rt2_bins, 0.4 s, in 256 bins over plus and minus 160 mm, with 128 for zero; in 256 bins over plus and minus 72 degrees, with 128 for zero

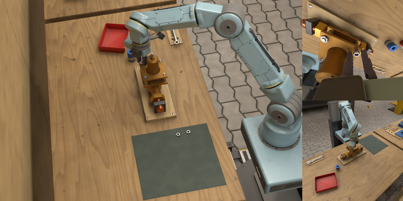R 552 -281 160, -3 2 -100, 62 -78 -4, 19. Base. Camera 693 1013 1480, -8 -64 -77, -98 18 -5

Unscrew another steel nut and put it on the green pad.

0 133 130 128 125 127 49 188 128 128 128
